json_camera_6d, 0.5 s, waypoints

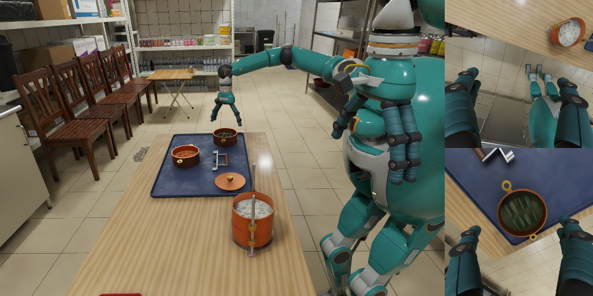R 19 -133 1279, 2 89 45, -86 -22 46, 126, tips 0 -74 146, 12 74 147, -12 74 147. L 234 2 429, 3 89 46, -24 -44 86, 126, tips 0 75 145, 12 -74 147, -12 -74 147. Base. Camera 593, -3 -89 -46
{"right": {"position": [0.019, -0.133, 1.279], "rotation": [-0.512, 0.398, -0.761, -0.859, -0.217, 0.464], "gripper": 0.126, "thumb": [0.000, -0.074, 0.146], "index": [0.012, 0.074, 0.147], "middle": [-0.012, 0.074, 0.147]}, "left": {"position": [0.234, 0.002, 0.429], "rotation": [-0.970, 0.136, -0.201, -0.242, -0.443, 0.864], "gripper": 0.126, "thumb": [0.000, 0.075, 0.145], "index": [0.012, -0.074, 0.147], "middle": [-0.012, -0.074, 0.147]}, "base": [0.000, 0.000, 0.000]}

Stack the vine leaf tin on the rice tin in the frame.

{"right": {"position": [0.014, -0.072, 1.313], "rotation": [-0.499, 0.402, -0.768, -0.866, -0.216, 0.450], "gripper": 0.126, "thumb": [0.000, -0.075, 0.146], "index": [0.012, 0.073, 0.147], "middle": [-0.012, 0.073, 0.147]}, "left": {"position": [0.235, 0.002, 0.429], "rotation": [-0.970, 0.136, -0.201, -0.241, -0.442, 0.864], "gripper": 0.126, "thumb": [0.000, 0.075, 0.145], "index": [0.012, -0.074, 0.147], "middle": [-0.012, -0.074, 0.147]}, "base": [0.000, 0.000, 0.000]}
